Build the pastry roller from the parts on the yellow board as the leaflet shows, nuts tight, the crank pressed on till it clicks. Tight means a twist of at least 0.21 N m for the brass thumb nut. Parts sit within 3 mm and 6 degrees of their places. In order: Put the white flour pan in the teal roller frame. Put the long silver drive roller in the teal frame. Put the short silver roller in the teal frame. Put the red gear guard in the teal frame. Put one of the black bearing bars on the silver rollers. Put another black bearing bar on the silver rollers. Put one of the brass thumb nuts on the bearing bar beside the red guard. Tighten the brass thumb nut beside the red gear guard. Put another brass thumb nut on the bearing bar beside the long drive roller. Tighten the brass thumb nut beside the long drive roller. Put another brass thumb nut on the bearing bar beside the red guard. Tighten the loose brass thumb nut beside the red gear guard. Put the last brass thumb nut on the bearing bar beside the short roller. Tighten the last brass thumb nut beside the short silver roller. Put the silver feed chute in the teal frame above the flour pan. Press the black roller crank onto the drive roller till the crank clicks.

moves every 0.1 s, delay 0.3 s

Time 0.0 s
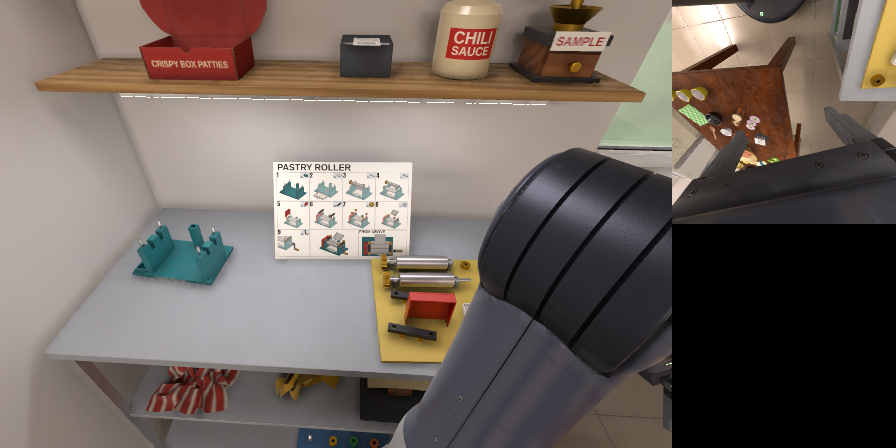C539 R612630307534590473494531595110e533532281 E473538

hold
B501502496
B504508485
B508515471
B512522457
R498499500 B516528446
B519533438
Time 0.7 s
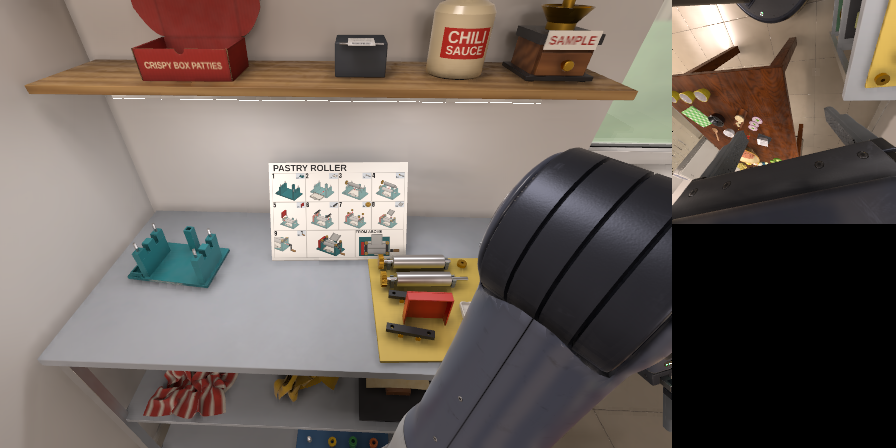C539 R612630307534590473494531595110e533532281 E473538

B521536431
B521536428
B521536428
B520534433
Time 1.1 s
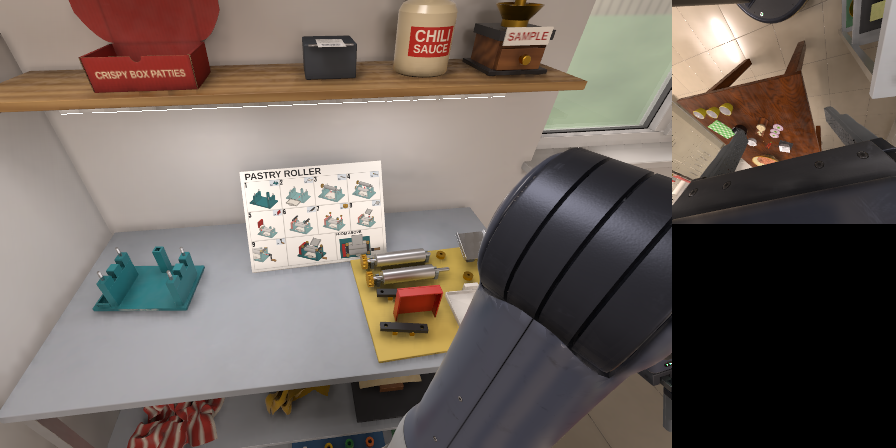C539 R612630307534590473494530595110e535532282 E473538

B518531440
B515526448
B511520460
B507513474
